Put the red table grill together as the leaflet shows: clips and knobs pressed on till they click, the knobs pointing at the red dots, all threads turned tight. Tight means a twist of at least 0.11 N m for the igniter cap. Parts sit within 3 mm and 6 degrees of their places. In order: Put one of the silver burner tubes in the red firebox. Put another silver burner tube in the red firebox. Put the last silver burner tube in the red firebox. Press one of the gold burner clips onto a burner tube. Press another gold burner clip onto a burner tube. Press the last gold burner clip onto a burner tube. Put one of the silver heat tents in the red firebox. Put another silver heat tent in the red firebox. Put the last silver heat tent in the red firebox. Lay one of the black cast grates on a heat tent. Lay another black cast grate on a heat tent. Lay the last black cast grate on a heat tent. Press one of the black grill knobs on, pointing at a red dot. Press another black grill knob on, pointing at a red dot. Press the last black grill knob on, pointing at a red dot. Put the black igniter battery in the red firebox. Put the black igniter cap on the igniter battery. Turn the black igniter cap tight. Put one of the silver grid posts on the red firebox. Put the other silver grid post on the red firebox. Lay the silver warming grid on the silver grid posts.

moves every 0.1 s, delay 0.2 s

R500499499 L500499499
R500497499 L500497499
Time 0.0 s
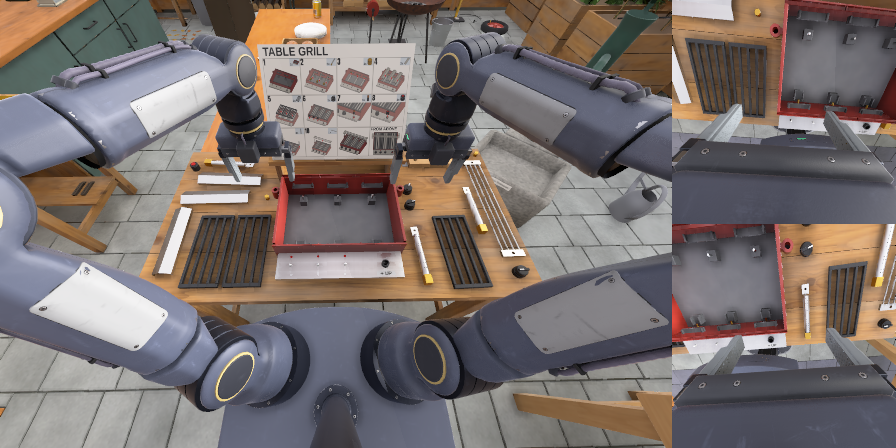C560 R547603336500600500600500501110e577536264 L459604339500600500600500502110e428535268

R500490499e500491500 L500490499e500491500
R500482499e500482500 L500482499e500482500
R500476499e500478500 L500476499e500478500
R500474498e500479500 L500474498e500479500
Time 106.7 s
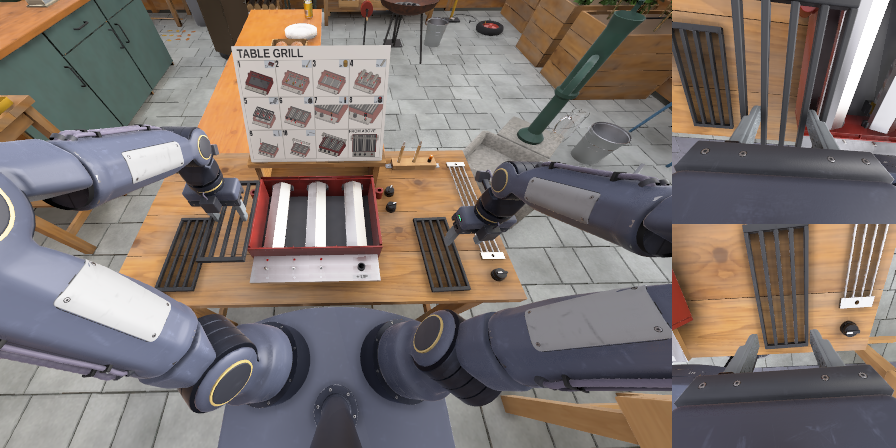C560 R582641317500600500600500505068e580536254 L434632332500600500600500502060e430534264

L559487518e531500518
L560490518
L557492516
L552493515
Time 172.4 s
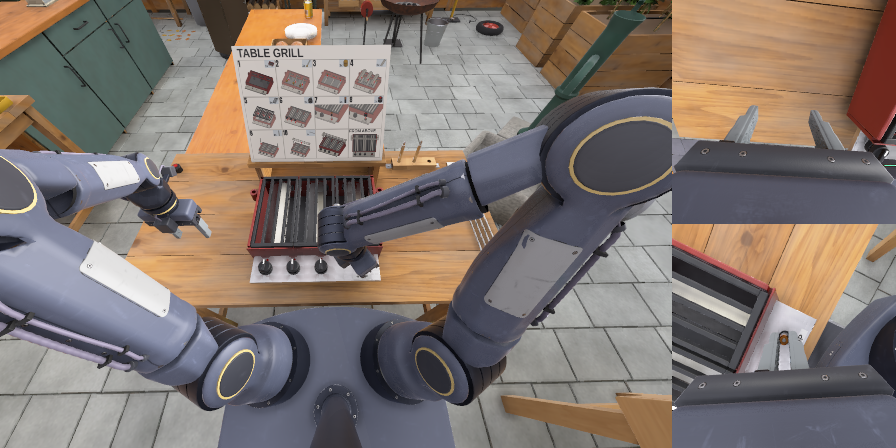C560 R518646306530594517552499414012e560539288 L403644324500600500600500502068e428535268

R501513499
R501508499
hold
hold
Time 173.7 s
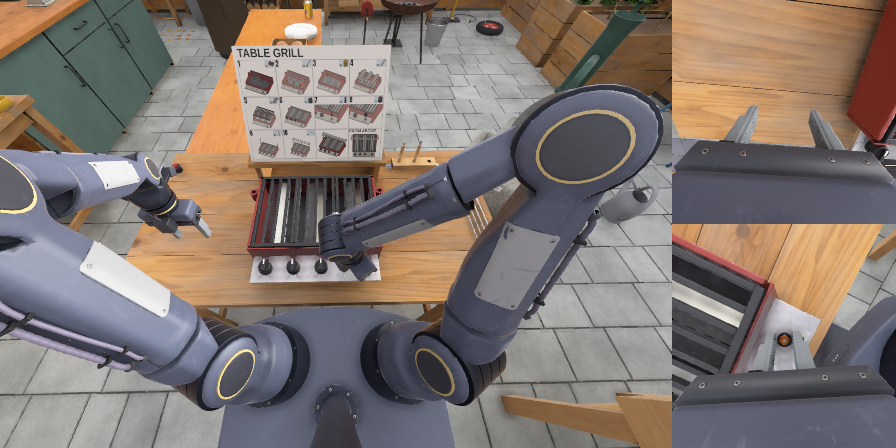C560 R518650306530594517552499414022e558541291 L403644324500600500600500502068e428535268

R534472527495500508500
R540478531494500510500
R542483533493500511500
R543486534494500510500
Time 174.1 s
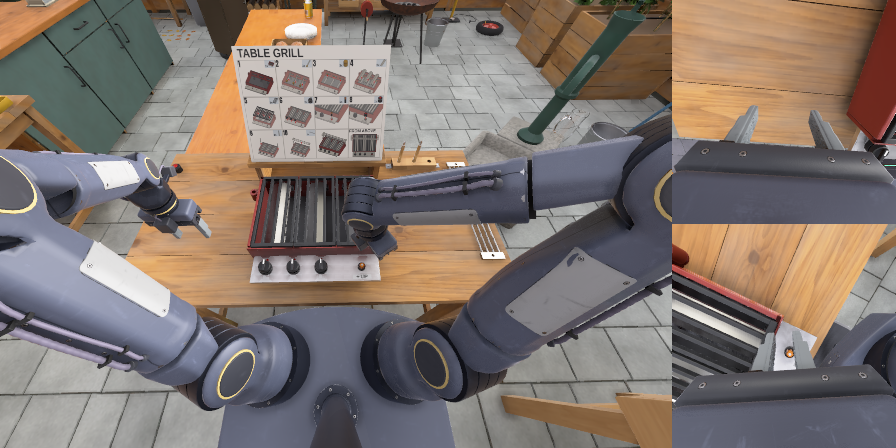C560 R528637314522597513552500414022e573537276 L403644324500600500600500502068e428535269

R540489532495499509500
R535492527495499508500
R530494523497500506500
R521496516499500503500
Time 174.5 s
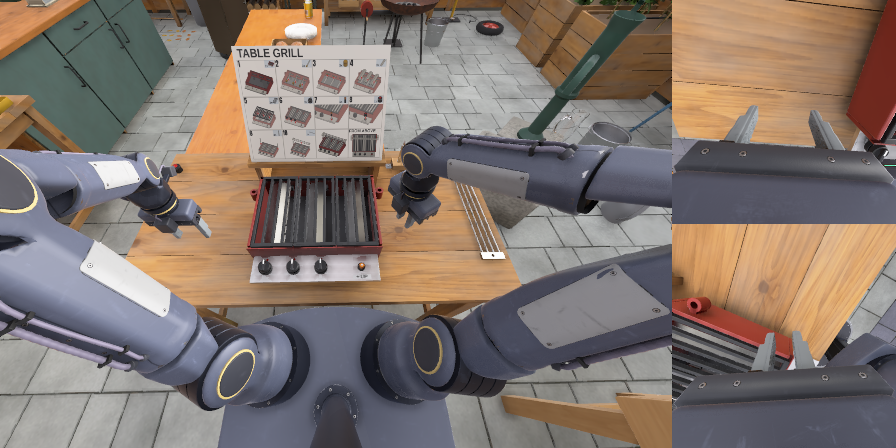C560 R546630329506600504552500414022e580537267 L403644324500600500600500502068e428535269

R512498508
hold
R500499499
R499499499500500500500
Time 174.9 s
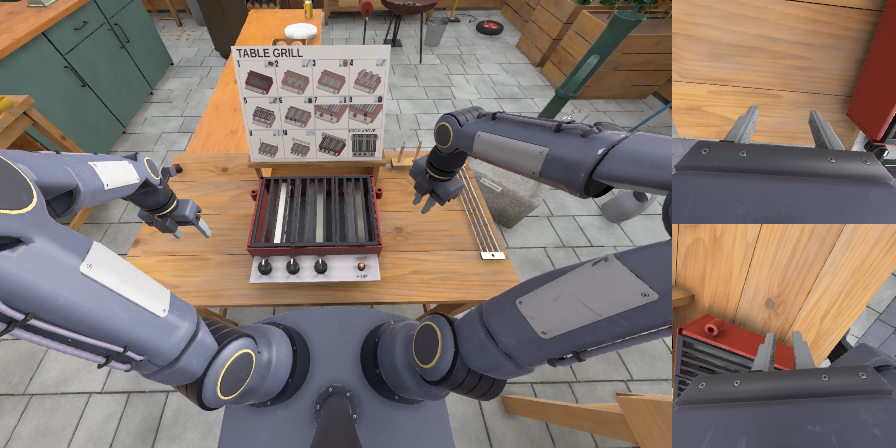C560 R555629336500600500552500414022e582539269 L403644324500600500600500502068e428535268

B500501500
B500508500
R500499499 B500520500
B500534500
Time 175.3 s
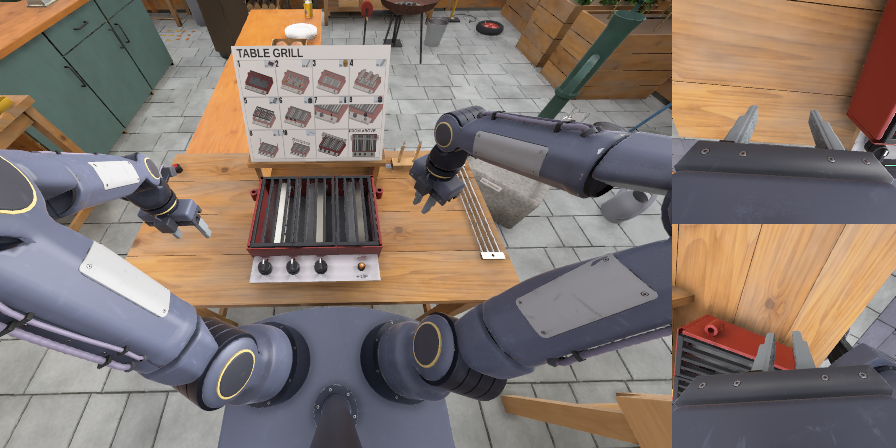C560 R555629336500600500552500414022e582539269 L403644324500600500600500502068e428535268

B500546500
B500554500
B500559500
B500560500
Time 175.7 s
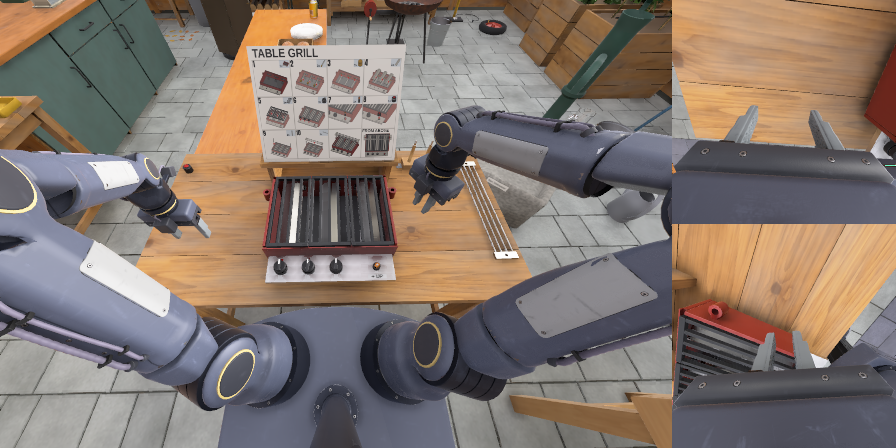C560 R555629336500600500552500414022e581539269 L403644324500600500600500502068e427535268

B500555500
B500550500
B500538500
B500524500
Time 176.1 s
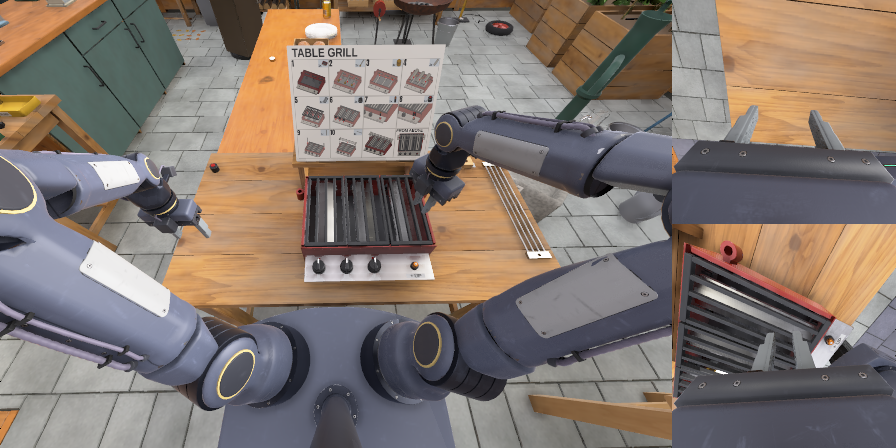C560 R556629336500600500552500414022e582539269 L403644324500600500600500502068e428535268

B500510500
hold
hold
hold
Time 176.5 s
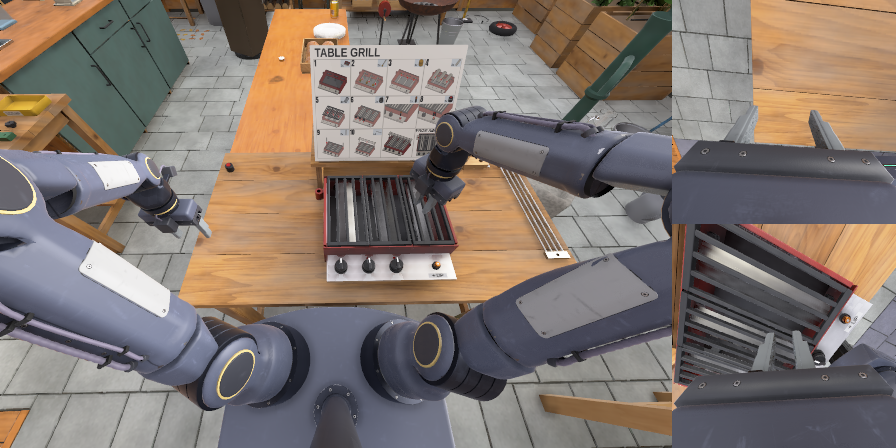C560 R556629336500600500552500414022e583539269 L404644324501600500600499502068e429535268

hold
R513499492 L499501513501500500477
R527500484 L498502528
R539500478 L497504541503500500500
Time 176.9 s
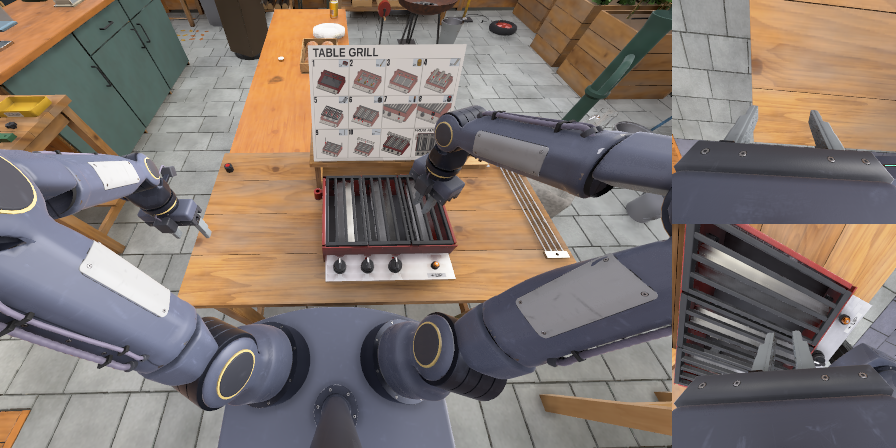C560 R555629336500600500552500414022e582539269 L403644324500600500600500502068e428535268

R545500474 L495505549506500500500
R550499470 L494506556508500500500
R553499468 L494506560509500500500
R554499468 L494506562509500501500
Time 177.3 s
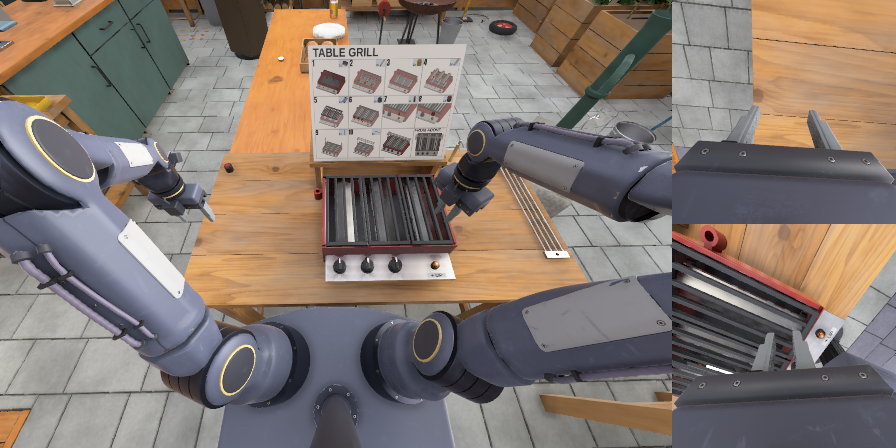C560 R571629328500600501552501414022e581536257 L402646341500600504600500502057e430539283

R553500469 L494506561509500501500
R554500468 L494506562509500500500
R553499469 L494505562509500500500
R550499471 L494505562509500501500e499534534
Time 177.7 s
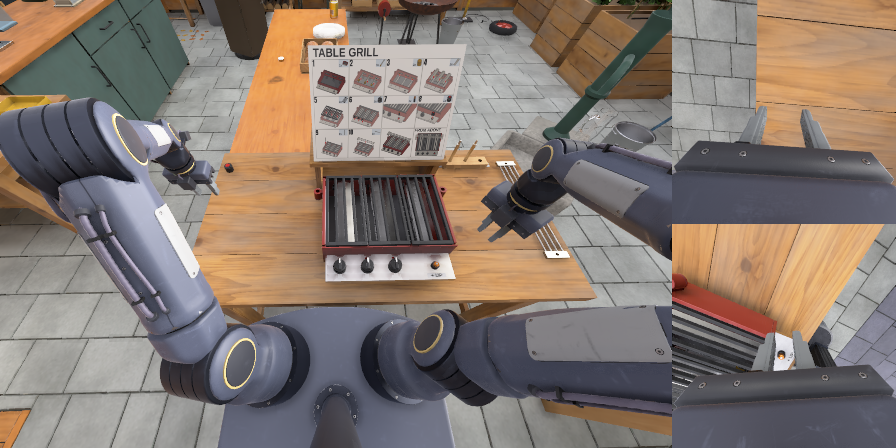C560 R594629314499600501552501414022e576534246 L399649368500599516600500502045e429549299

R546499473 L493505561509500501500
R536500479 L494505556508500500500
R527500484 L494504551507499500500
R515499490 L495503541
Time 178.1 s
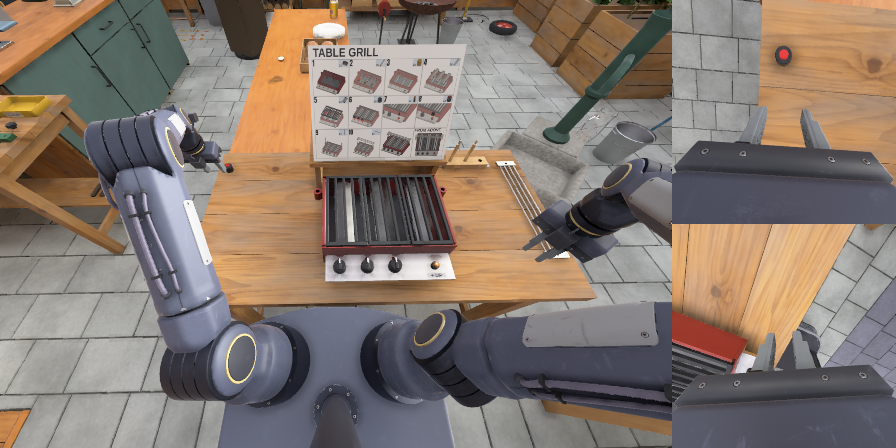C560 R616629302499600501552501414022e574534246 L397652395499596527600500502045e428564313

R505499496 L497502530503500500500
L498500516
hold
hold
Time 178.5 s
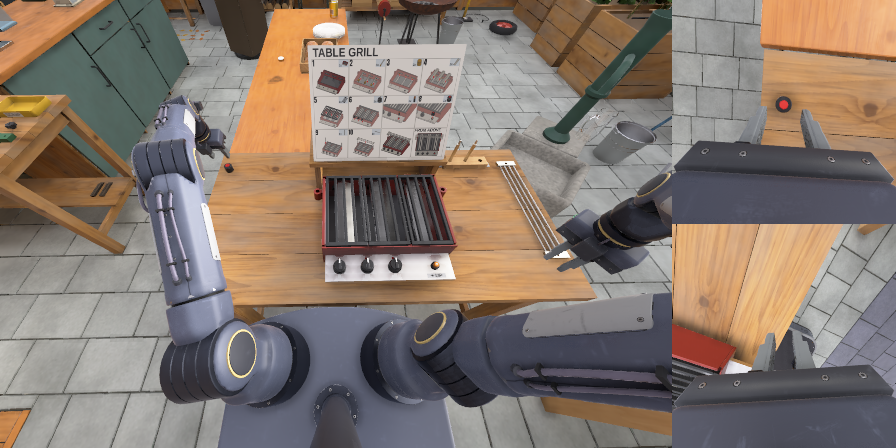C560 R624629297499600500552501414022e575534247 L395654413500594533600500502045e425581323

L500499499
hold
L500502499
L500511500
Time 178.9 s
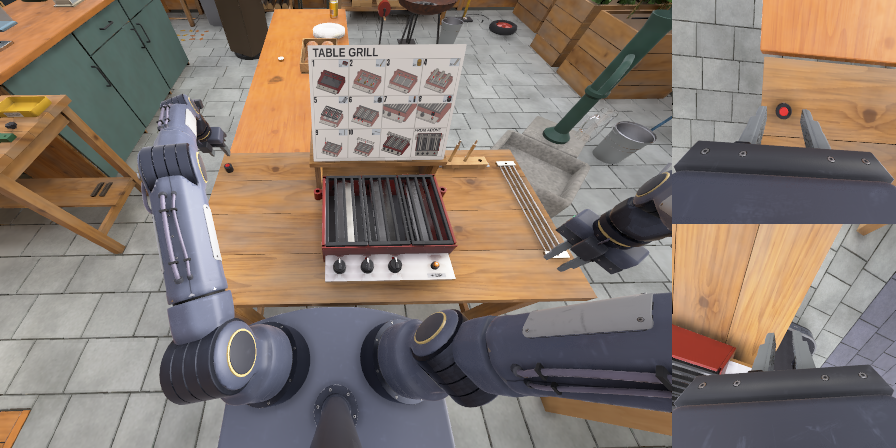C560 R624629297500600500552500414022e575534247 L395654415500594534600500502045e425583323

L501522501
L501530501
L500532500
L500527499
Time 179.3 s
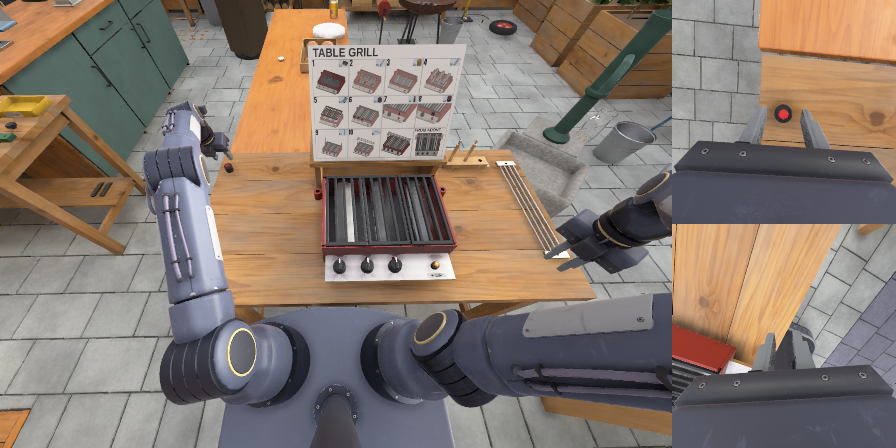C560 R624629297500600500552500414022e575534247 L395660415500594534600500502045e425586324

L501517499
L500508499
hold
hold
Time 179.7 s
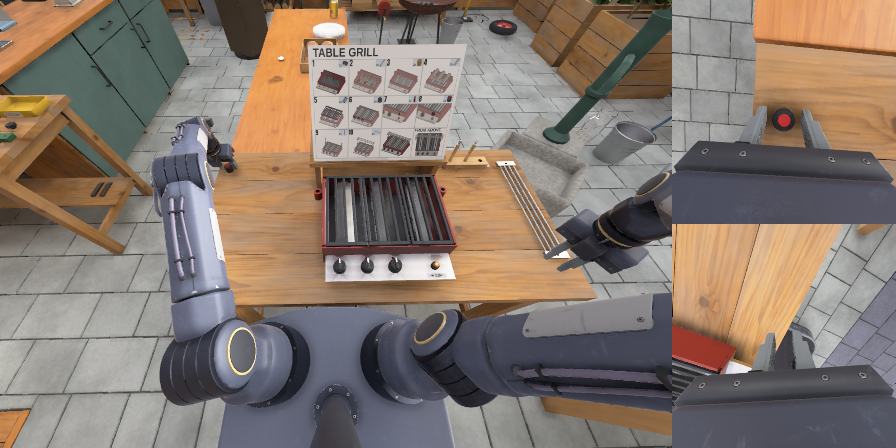C560 R624629297500600500552500414022e575534247 L395671415500594534600500502045e424591326

hold
L500499499500500500460
L500499499500500500460
L500499499500500500460
L500499499500500500460
hold
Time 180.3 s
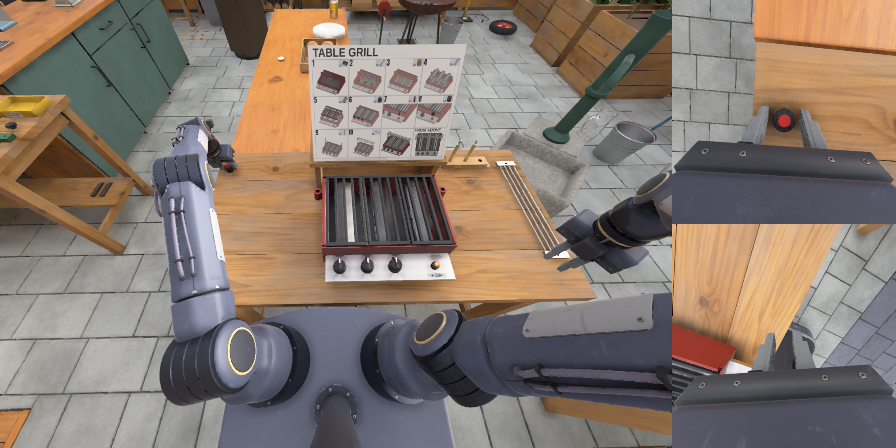C560 R624629297500600500552500414022e575534247 L395671415500594534600500502034e424592326

hold
L503494497
L507485493
L516479486500501501500
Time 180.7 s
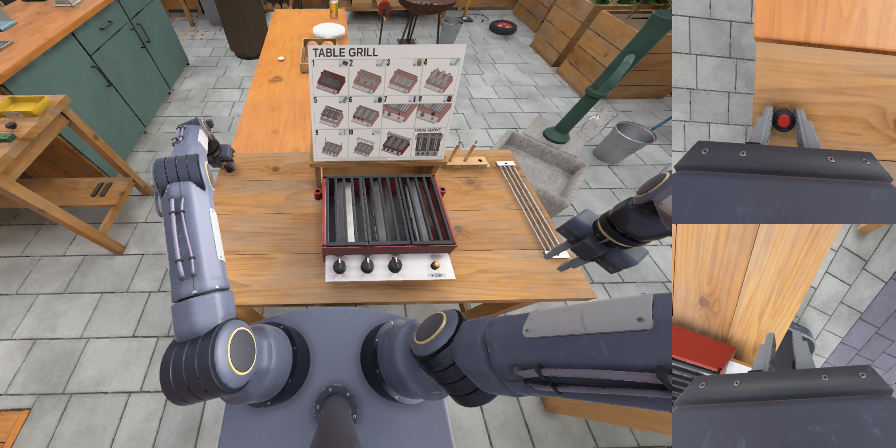C560 R624629297500600500552500414022e575534247 L395671415500594534600500502029e424592326

L529477477500503501500
L539478470500505500500e522451481
L545478465500508499500e521452476
L547479463499511500500
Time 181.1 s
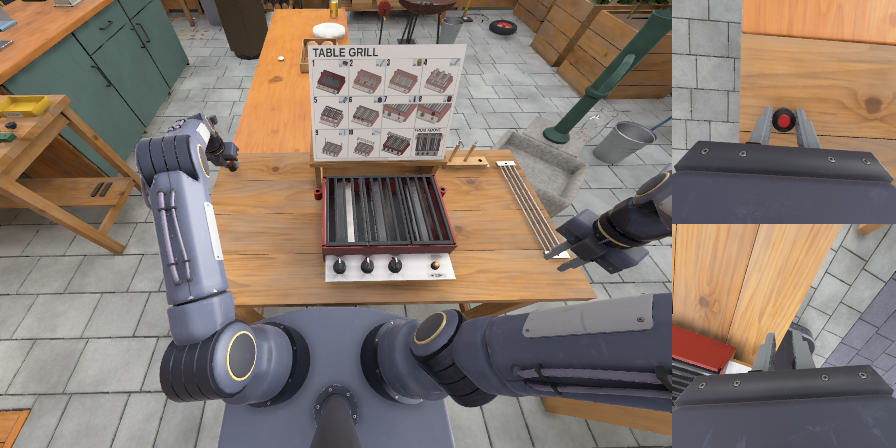C560 R624629297500600500552500414022e575534247 L405663408500594535600501499029e429578322

L549479461499513500500
L548480462499513500500
L549480461500513500500
L548480462499513499500
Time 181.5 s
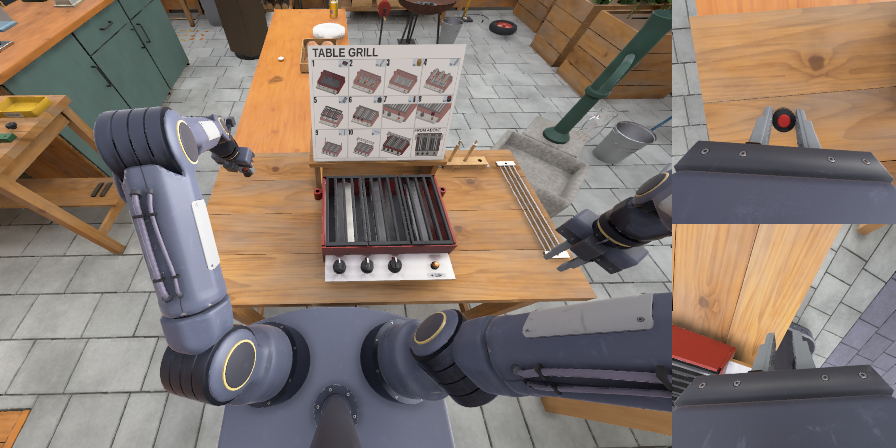C560 R624629297500600500552500414022e575534247 L425654392506594534598501482029e437558310

L548480463499513499500
L549481462499513500500
L549481462500513500500
L550482463500513500500
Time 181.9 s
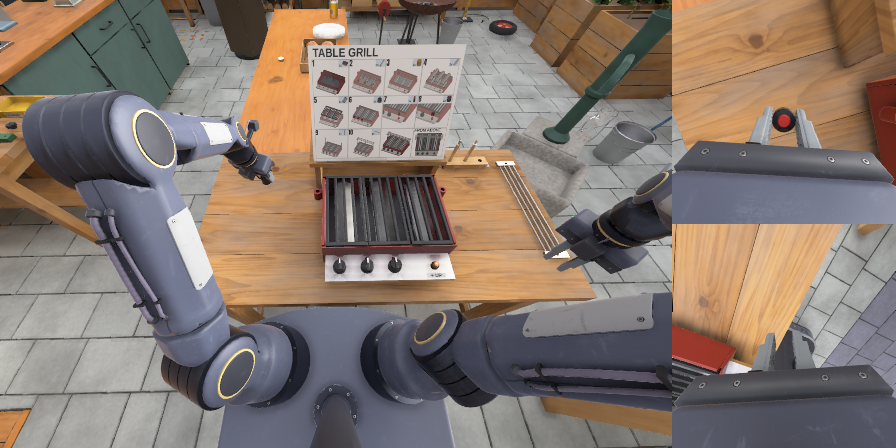C560 R624629297500600500552500414022e575534247 L446645376512594532593500464029e441545295

L550483463499513500500
L551485464499513500500
L552487465500513499500e510491478
L553488465500513499500e511493481
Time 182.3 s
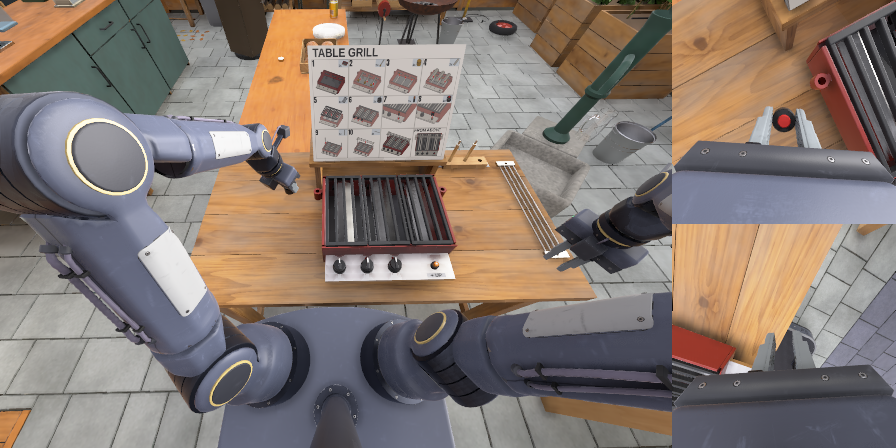C560 R623629298500600500552500414022e575534247 L469638360518594529584501446029e444537282

L554489465499513500500
L554492467499513500500
L555493468500513500500
L555495468500513500500
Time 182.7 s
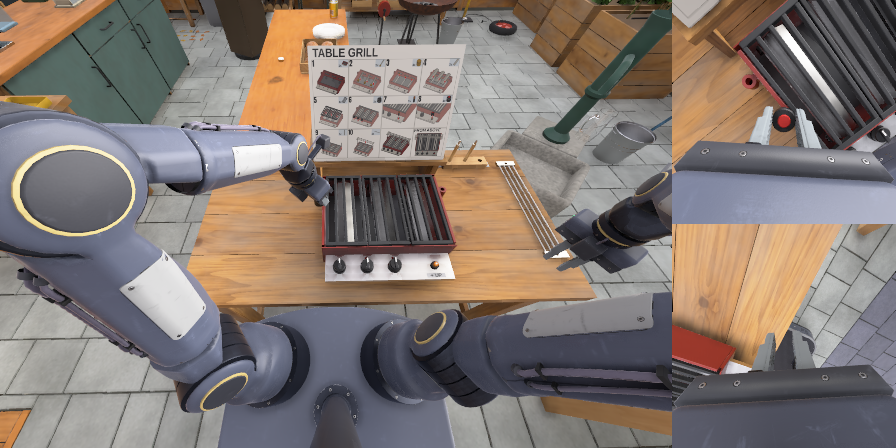C560 R623629298500600500552500414022e575534247 L492633345523594525572500431029e448534273

L556496469500513499500
L556497470500513499500
L556499471500513499500
L557500471500513499500
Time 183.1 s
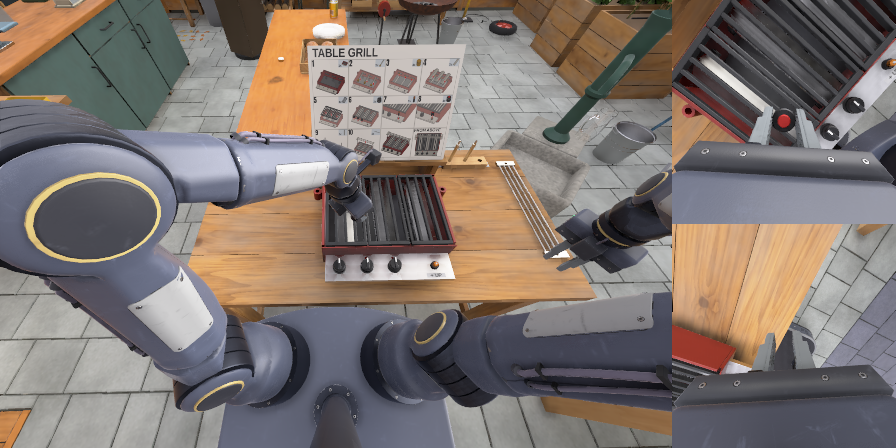C560 R623629298500600500552500414022e575534247 L517631331528594520557500418029e456533271

L557501471500513500500e533507500
L557503470500513500500e536509499
L557507470500512499500e536512501
L552512473500509499500e536514501
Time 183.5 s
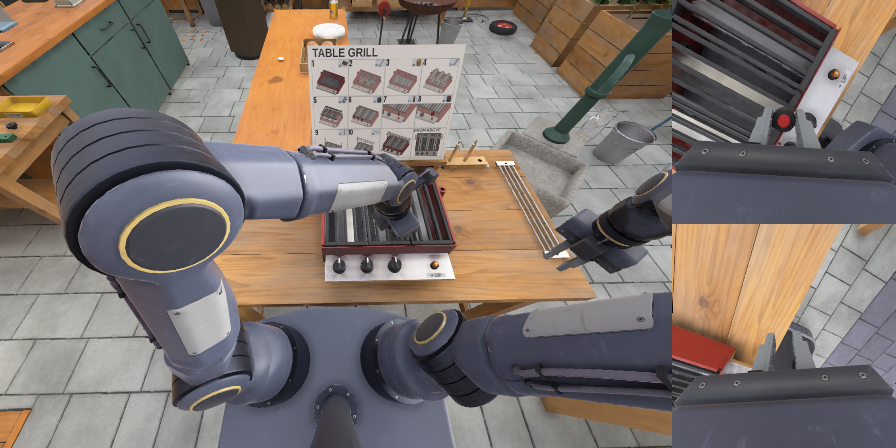C560 R623629298500600500552500414022e575534247 L542632319530594514540500408029e468535271

L545518477500506499500e536516500
L535522482500504499500
L521525489
L508519495
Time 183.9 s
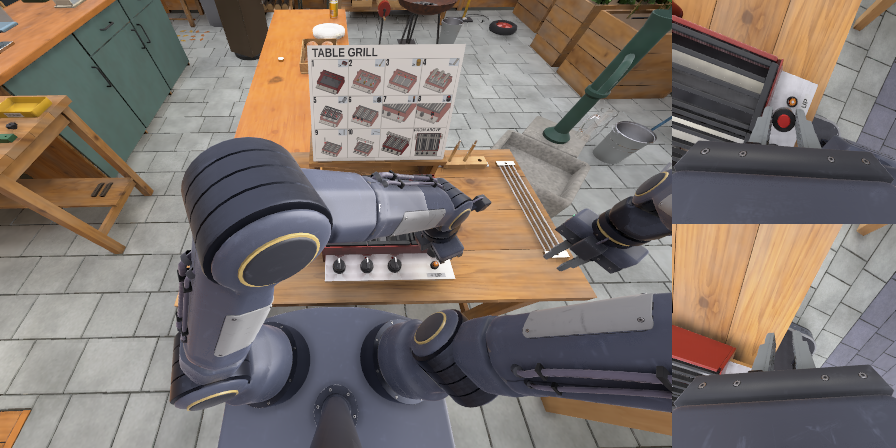C560 R623629298500600500552500414022e574534247 L564638308532594509528500404029e484541271

L502509498
hold
hold
hold
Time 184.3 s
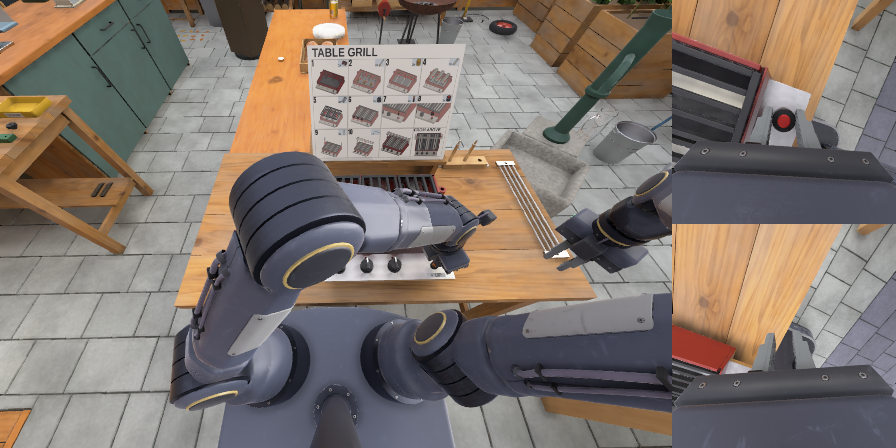C560 R623629298500600500552500414022e574534247 L568645306533594509527500404029e491545272

hold
L498499499
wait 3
L499506501
L499512502
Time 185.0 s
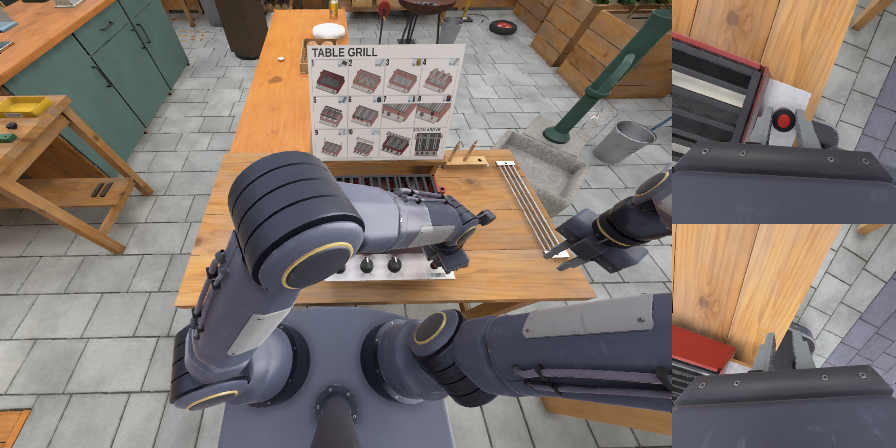C560 R623629298500600500552500414022e574534247 L568645306533594509527500404029e491545272

L499512501
L499509499
L498510499
L499509499
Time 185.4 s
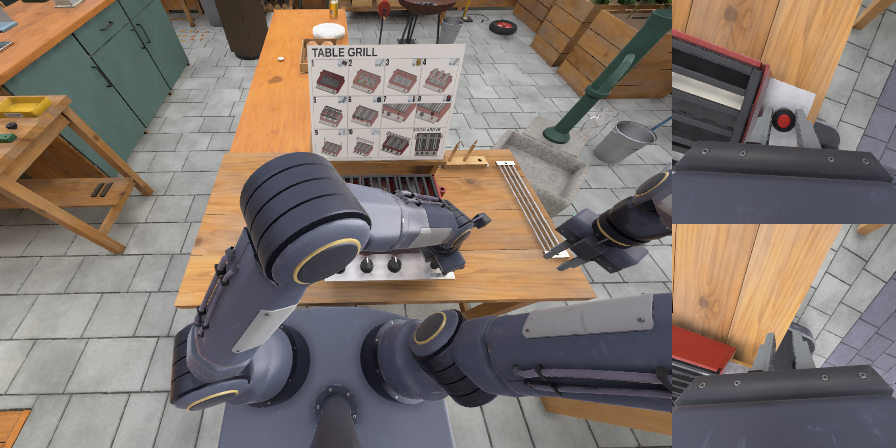C560 R623629298500600500552500414022e574534247 L568649307533594509527500404029e492547273

L499505499
hold
hold
L498501499500514500500
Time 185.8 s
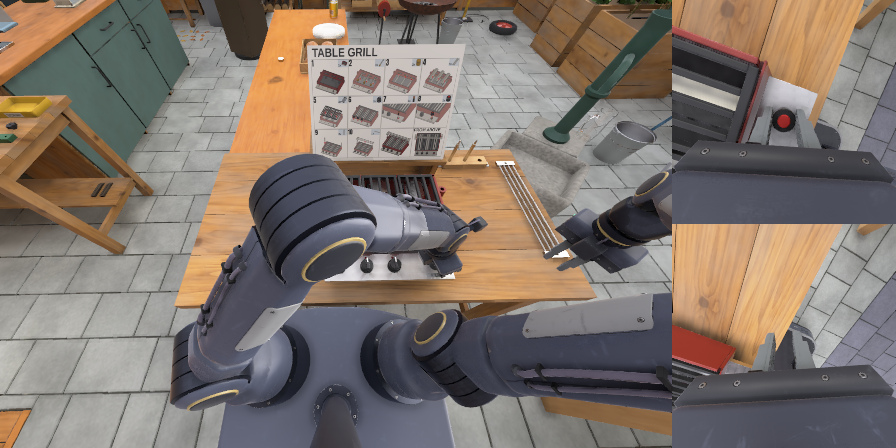C560 R623629298500600500552500414022e574534247 L568652307533594509527500404029e494548274

L499500498500529500500
L498500498500535500500
L498500498500536500500
L498500498500535500500
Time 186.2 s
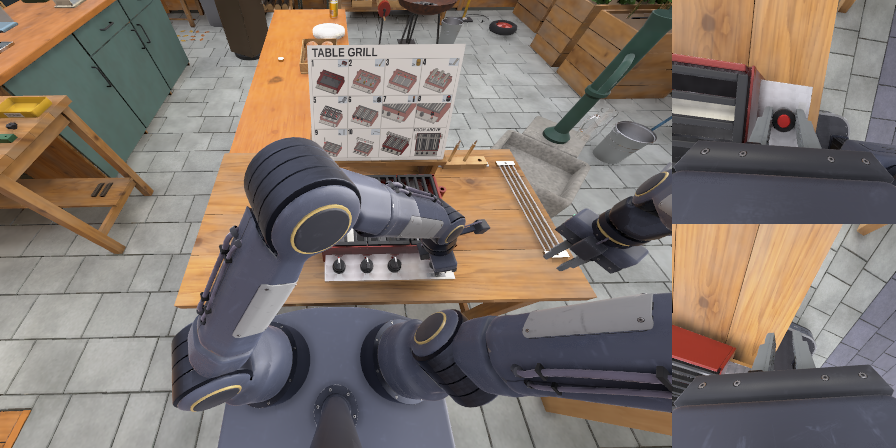C560 R623629298500600500552500414022e574534247 L568652306534594500501500400029e491549281

L498500498500535500500e496516526
L498500498500535500500
L497500498500534500500
L497500499500535500500
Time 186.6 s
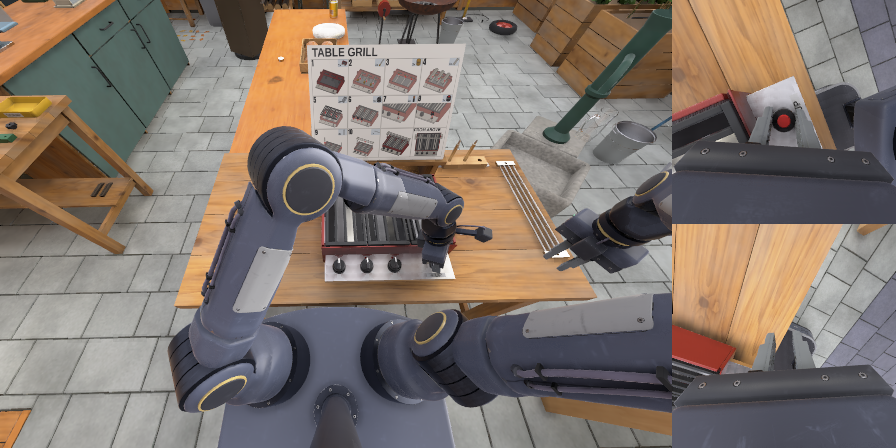C560 R623628298500600500552500414022e574534247 L568652306529594483450500413029e487555295

L497500499500535500500
L497500499500535500500
L497500499500534500500
L497500500500535500500
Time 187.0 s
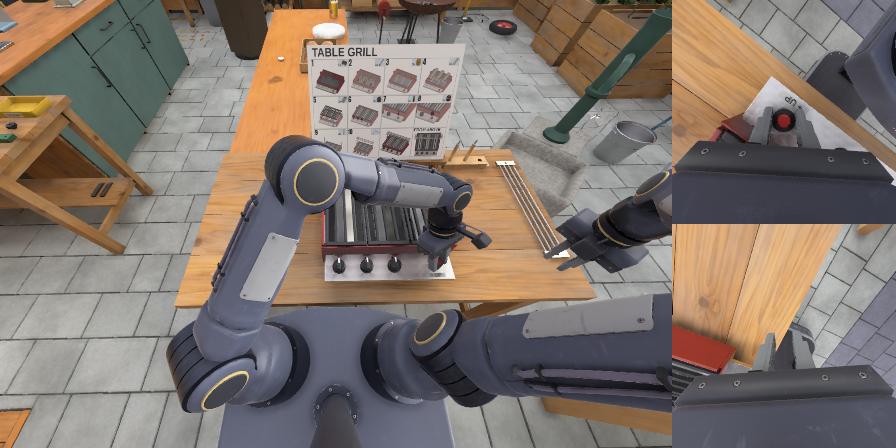C560 R623628298500600500552500414022e574534247 L567652305517594470413500450029e488563303

L497500500500534500500
L497500500500535500500
L497500500500532500500
L498500501501520500500
